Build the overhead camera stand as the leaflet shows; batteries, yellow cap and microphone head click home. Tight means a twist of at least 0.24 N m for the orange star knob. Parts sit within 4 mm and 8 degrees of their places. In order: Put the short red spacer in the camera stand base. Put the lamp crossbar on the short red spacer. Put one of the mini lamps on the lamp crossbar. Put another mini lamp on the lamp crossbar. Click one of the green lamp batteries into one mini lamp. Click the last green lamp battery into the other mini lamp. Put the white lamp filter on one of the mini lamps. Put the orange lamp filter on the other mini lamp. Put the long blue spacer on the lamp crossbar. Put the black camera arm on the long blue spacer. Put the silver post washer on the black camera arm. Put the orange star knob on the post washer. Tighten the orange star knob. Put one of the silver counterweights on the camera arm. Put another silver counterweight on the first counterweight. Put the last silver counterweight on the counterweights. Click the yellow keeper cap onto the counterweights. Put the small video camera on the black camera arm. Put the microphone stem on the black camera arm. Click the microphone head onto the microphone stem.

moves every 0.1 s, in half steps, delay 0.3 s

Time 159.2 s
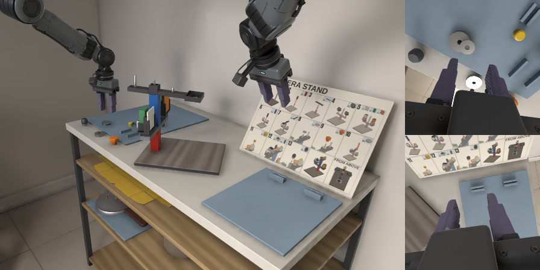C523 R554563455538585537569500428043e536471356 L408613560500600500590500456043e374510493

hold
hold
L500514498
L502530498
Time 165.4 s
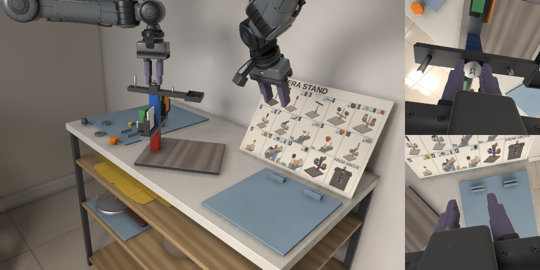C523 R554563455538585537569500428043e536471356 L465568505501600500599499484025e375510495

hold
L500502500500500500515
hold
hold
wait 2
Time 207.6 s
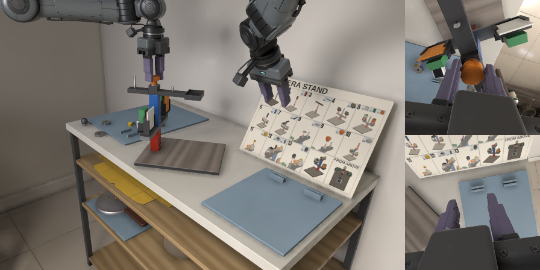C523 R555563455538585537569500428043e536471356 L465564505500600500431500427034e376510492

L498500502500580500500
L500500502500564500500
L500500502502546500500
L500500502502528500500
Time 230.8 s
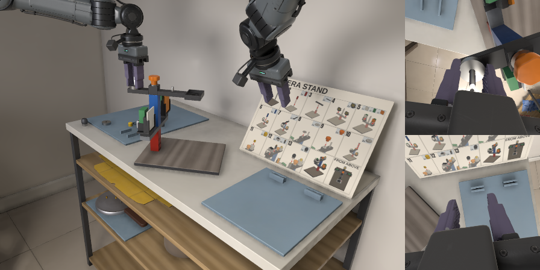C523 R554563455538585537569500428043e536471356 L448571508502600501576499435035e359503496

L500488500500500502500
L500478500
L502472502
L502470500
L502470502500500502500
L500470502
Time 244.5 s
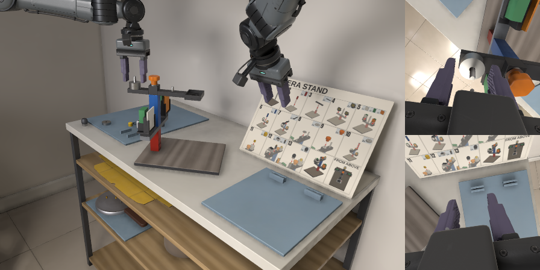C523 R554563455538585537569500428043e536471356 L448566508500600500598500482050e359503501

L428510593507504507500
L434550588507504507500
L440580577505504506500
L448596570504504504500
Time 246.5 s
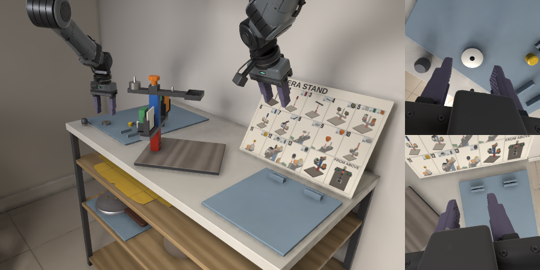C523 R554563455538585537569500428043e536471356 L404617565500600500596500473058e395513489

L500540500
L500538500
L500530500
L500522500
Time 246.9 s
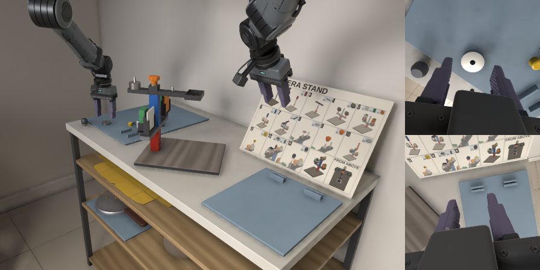C523 R554563455538585537569500428043e536471356 L404621565500600500596500473058e395514491

L500512500
L500502500500498500500
hold
L500500498500500500460
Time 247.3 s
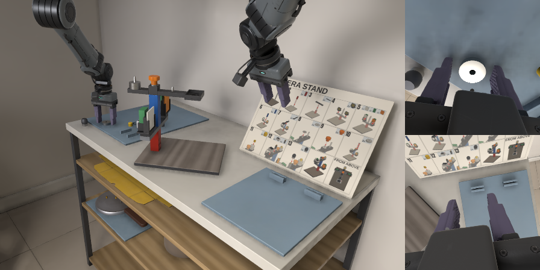C523 R554563455538585537569500428043e536471356 L404627565500600500596500473058e396514496

L500500498500500500460
L500500500500500500460
hold
hold
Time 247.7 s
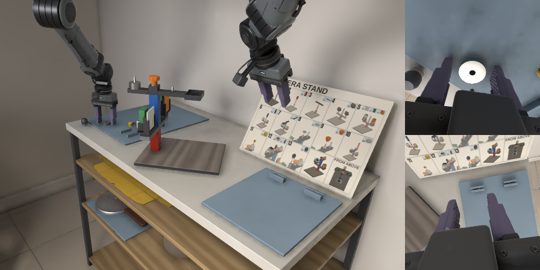C523 R554563455538585537569500428043e536471356 L404627565500600500597500474058e396514496

L500500500500500500460
L500500500500500500490
L500500500500500500490
L500500500500500500490
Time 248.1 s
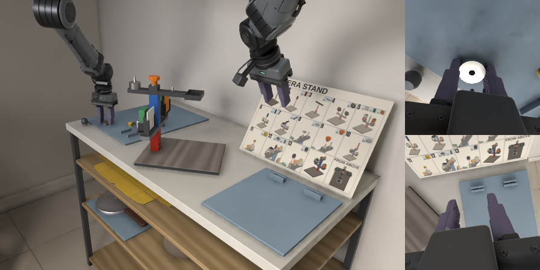C523 R554563455538585537569500428043e536471356 L404627565500600500597500474036e396514496

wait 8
L500484500
L502464498
L509442487
L521426471
L535412454500498500500
L546404442500496500500
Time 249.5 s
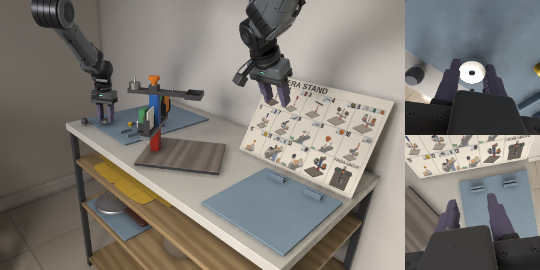C523 R554563455538585537569500428043e536471356 L404624565500600500597500474036e395514493

L551400438500496500500e461472424
L551400436e441470440
L547400436498498500500e442470450
L551400436498496498500e447470462
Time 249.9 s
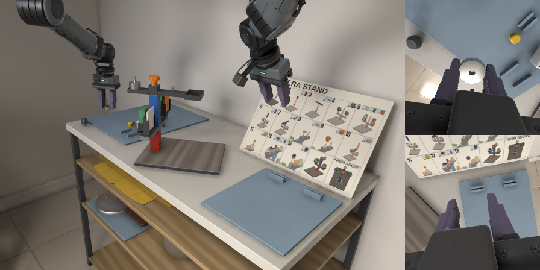C523 R554563455538585537569500428043e536471356 L410607557500600500597500475036e394510476

L551400436500496498500
L549400436
L553404434498498500500
L558412429498496500500
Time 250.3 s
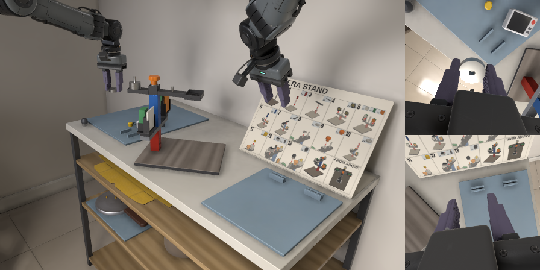C523 R555563455538585537569500428043e536471356 L422582542500600500598500478036e381504465

L565436420
L568462412498498498500
L563484418498496498500
L551500432
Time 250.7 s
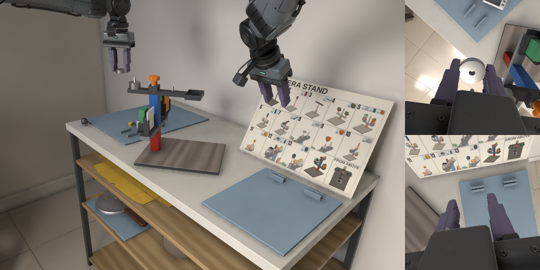C523 R554563455538585537569500428043e536470356 L432563529500600501598500480036e362499472

L530514460
L512522483
L503518494
hold
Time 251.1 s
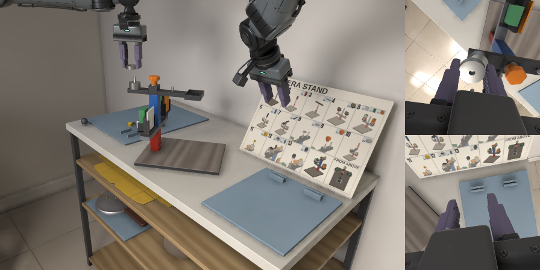C523 R554563455538585537569500428043e536471356 L447556510500600501598500482036e358502493

hold
hold
hold
L500504502
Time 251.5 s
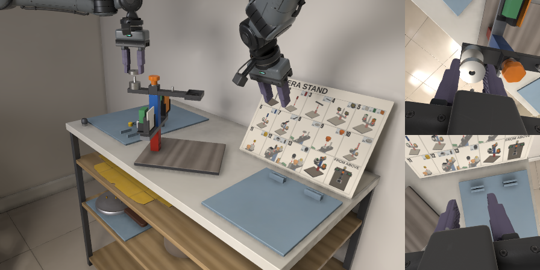C523 R554563455538585537569500428043e536470356 L448559508500600500598500483036e359503494

L500510502
L500512502
L500510500
L500510500
L500510500
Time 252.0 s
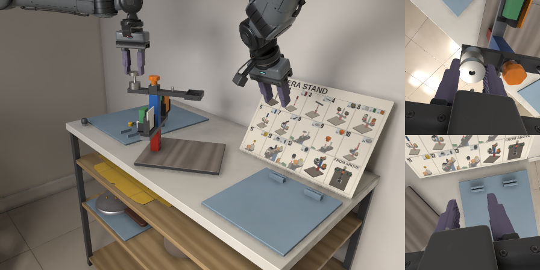C523 R554563455538585537569500428043e536470356 L448561508500600500598500482036e359503493

L500508502
hold
hold
hold
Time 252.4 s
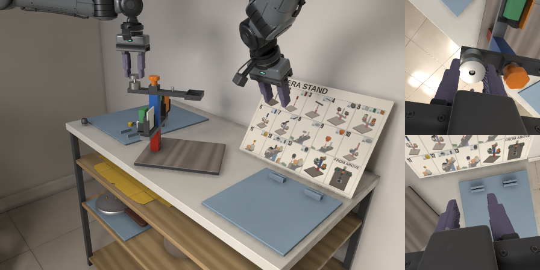C523 R554563455538585537569500428043e536470356 L448563508500600500598500482036e359503493

L500506500
L500514500
L500516500
L500514500500500500514
hold
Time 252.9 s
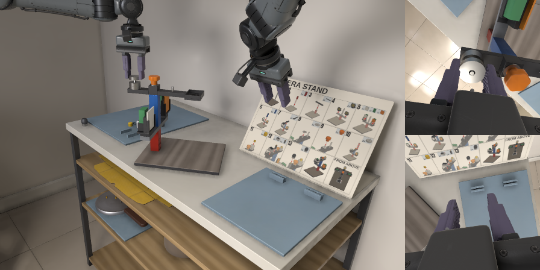C523 R554563455538585537569500428043e536470356 L448565508500600500598500483036e359503493

hold
hold
L498498500
L498484502
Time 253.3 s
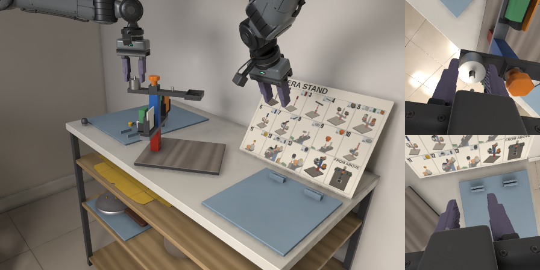C523 R554563455538585537569500428043e536470356 L448567508500600500598500483047e359503494

L499468506500500500488
L491454531500502500500
L480454559500506500500
L471478584500510500500
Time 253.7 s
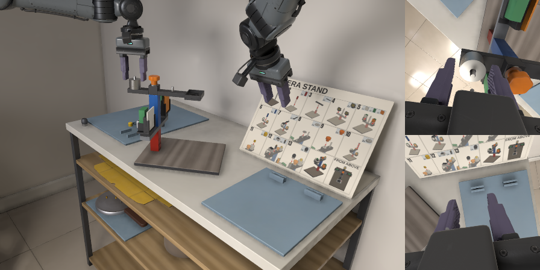C523 R554563455538585537569500428043e536470356 L448565508500600500598500482050e359503493

L467514598502512502500
L470558590502512502500
L474590575502510500500
L477606567500510502500
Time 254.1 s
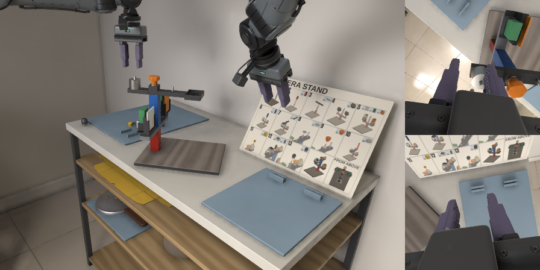C523 R554563455538585537569500428043e536470356 L443558523501600500597499477038e362502482

L477608567502510502500
L480608569502510500500
L477608565502512500500
L479604563502510500500
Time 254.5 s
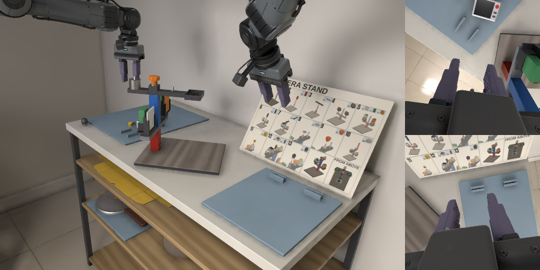C523 R554563455538585537569500428043e536470356 L438578539500600499595500469038e376506474

L479598561502510500500
L484582552502508500500
L487566542500506500500
L489546529500504500500
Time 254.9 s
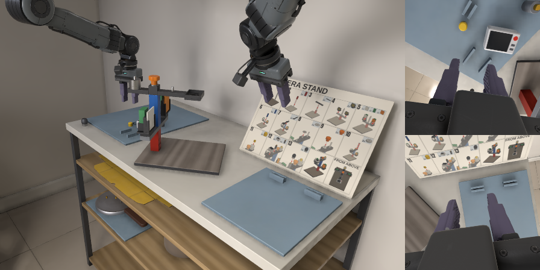C523 R554563455538585537569500428043e536470356 L433601553500600500593500462038e385511483

L494528519
L497514508502502500500
hold
hold
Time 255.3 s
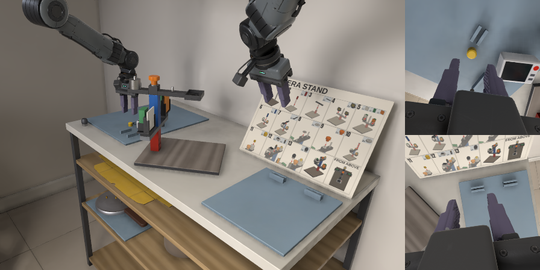C523 R554563455538585537569500428043e536470356 L430614562500600500591500458038e390513494

hold
L502518498
L502534498498498500500
L500542498
L500542500500498500500
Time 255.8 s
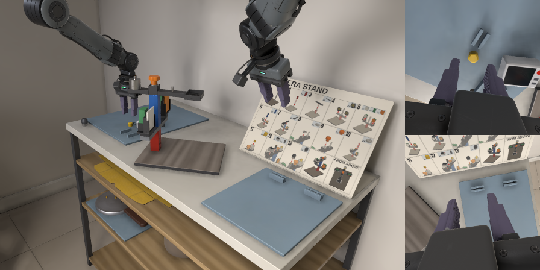C523 R554563455538585537569500428043e536470356 L430615562500600501590501457038e390513496

L500534500
L502522500
L500512500
hold
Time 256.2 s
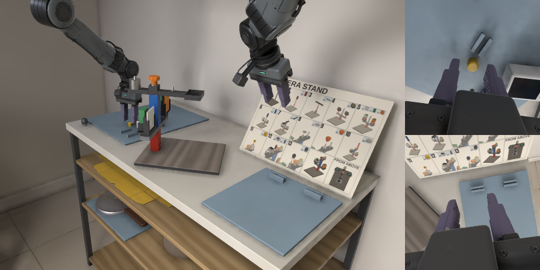C523 R554563455538585537569500428043e536470356 L430624562499600500591500459038e393514501

hold
L500498500500500500462
hold
L500500500
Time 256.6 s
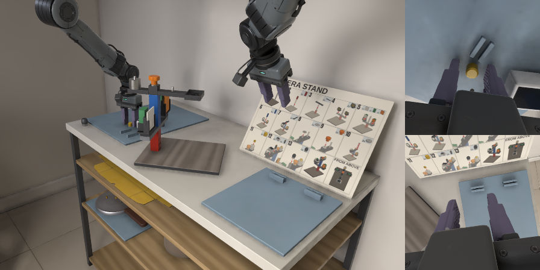C523 R554563455538585537569500428043e536470356 L430627562500600500591500459038e395514503

hold
hold
hold
hold
hold
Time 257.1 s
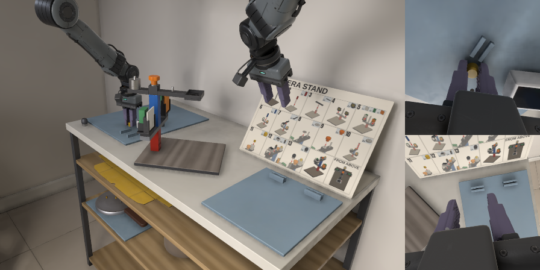C523 R554563455538585537569500428043e536470356 L430627562500600500591500459017e394514503

L500486500
L500468498
L503448490
L508432479
L514418460
L518408446
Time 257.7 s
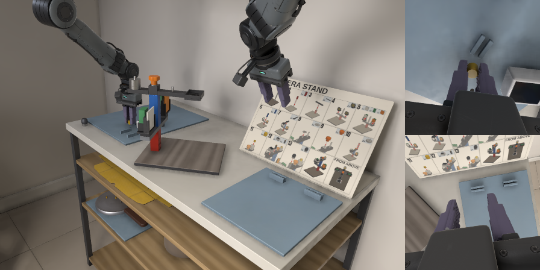C523 R554563455538585537569500428043e536470356 L430624562500600500591500459017e393514500

L521402439
L521400439
L521400439
L521400437
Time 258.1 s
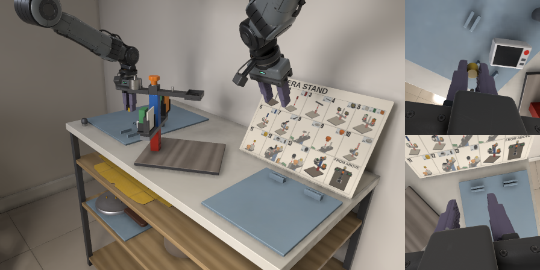C523 R554563455538585537569500428043e536470356 L433606554500600500591500459017e387512487

L521400437
L521400437500502498500
L521400437
L523406433498500500500e458488517
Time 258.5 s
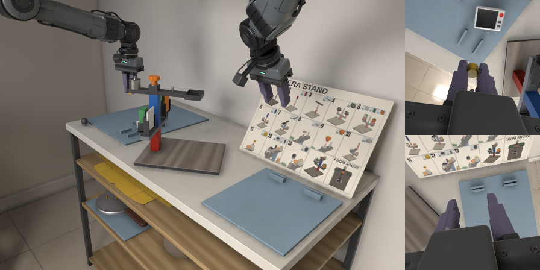C523 R554563455538585537569500428043e536470356 L437583541500600500591500459017e377507476

L527430422
L532458414
L529482418
L523500433
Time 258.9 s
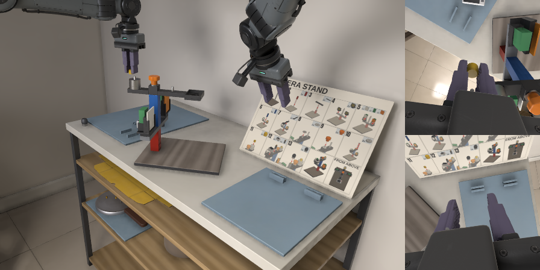C523 R554563455538585537569500428043e536471356 L441564529501600501591500458017e365503478

L513514458
L504520483
L502514496
hold
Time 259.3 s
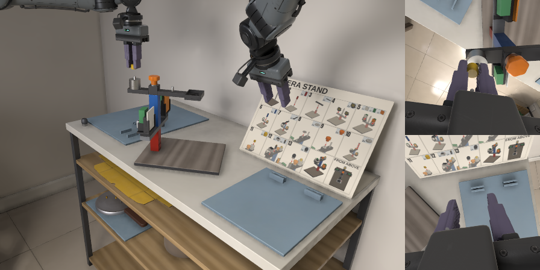C523 R554563455538585537569500428043e536471356 L448556510500600501591500458017e359503491

L500502500
hold
hold
L500504500500502500500
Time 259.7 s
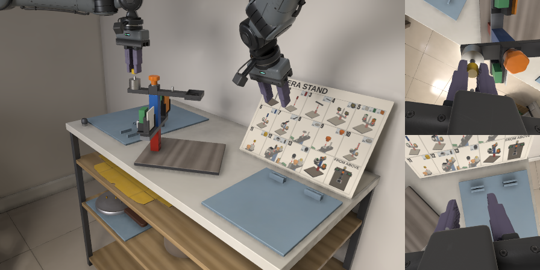C523 R554563455538585537569500428043e536471356 L448559508500600500591500458017e359503492

L500510500
L500512500
L500512500
L500510500
L500510500
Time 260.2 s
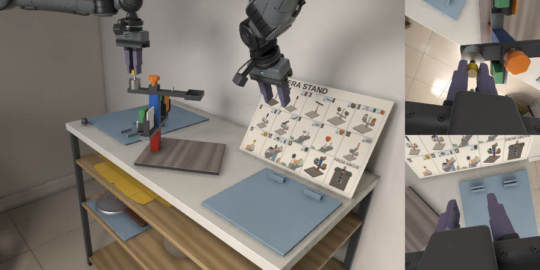C523 R554563455538585537569500428043e536471356 L448560508500600500590500457017e359503492

L500512500
L500512500
L500512500
L500514500
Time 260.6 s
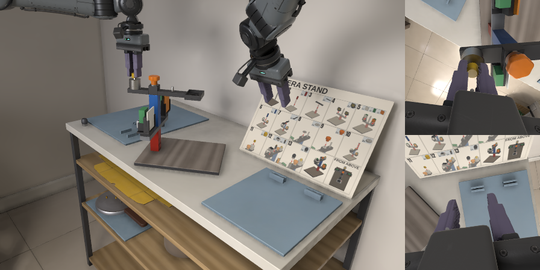C523 R554563455538585537569500428043e536471356 L448563508500600500590500457017e359503492

L500514500
hold
hold
L500508500
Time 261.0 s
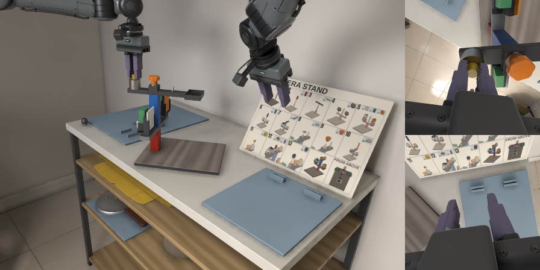C523 R554563455538585537569500428043e536471356 L448564508500600500590500457017e359503492

L500502500500500500510
L500502500500500500509
hold
hold
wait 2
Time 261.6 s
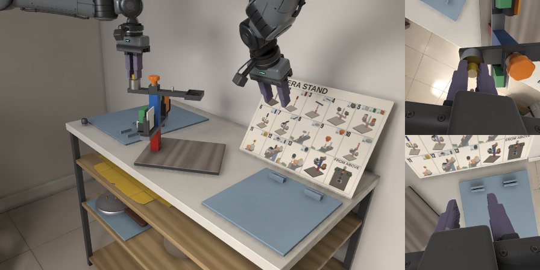C523 R554563455538585537569500428043e536471356 L448564508500600500590500457017e359503492

L500496500
L500482500
L499470506500500500540
L500466536500498500540
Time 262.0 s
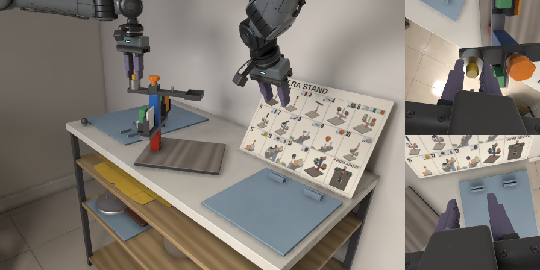C523 R554563455538585537569500428043e536471356 L448564508500600500590500457026e359503492

L500474570500498500540
L501500597500498500540
L500530609500496500540
L501568595500496500540
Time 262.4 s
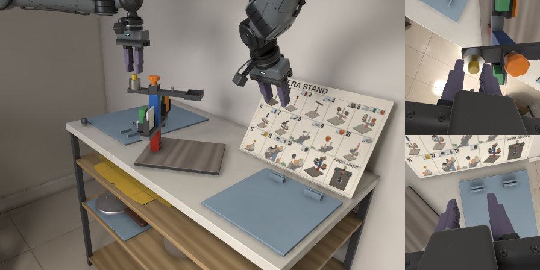C523 R554563455538585537569500428043e536471356 L448558511500600500591500458026e360503489

L500598572502496500527
L499614561
L500616554502498502500
L502614550502496500500
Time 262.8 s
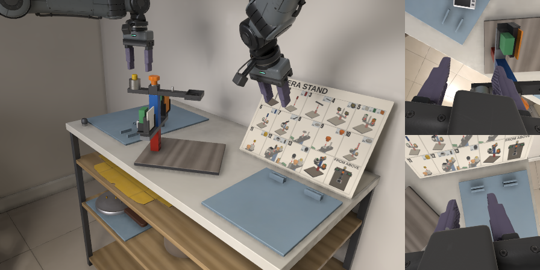C523 R555563455538585537569500428043e536471356 L449564532501600499592499460070e375507480

L499610548
L499596540502498500500
L500576532
L501552524500498500500
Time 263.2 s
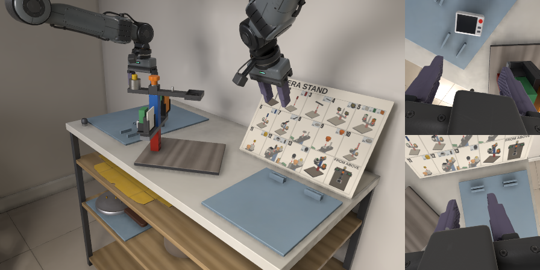C523 R554563455538585537569500428043e536471356 L448590544500600499593500462083e384511485

L500534514
L501516506
L500506502
hold
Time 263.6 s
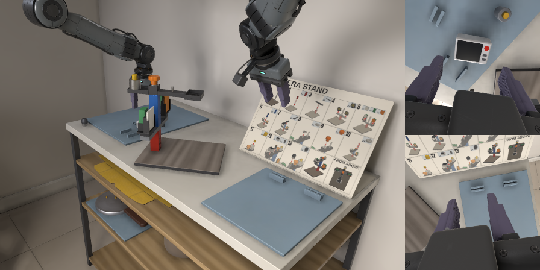C523 R554563455538585537569500428043e536471356 L448607551500600499593500464083e392513492

hold
L500510500
L500524500502500500500
L500536500
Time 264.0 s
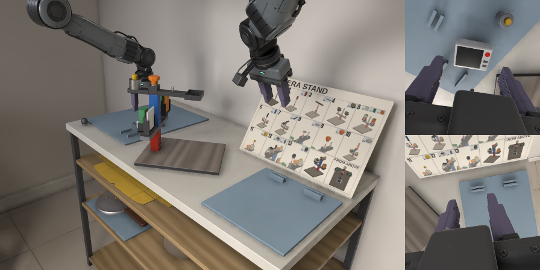C523 R554563455538585537569500428043e536471356 L448609552500600500593500464083e393514494

L500542500
L500538502
L500530500
L500522500
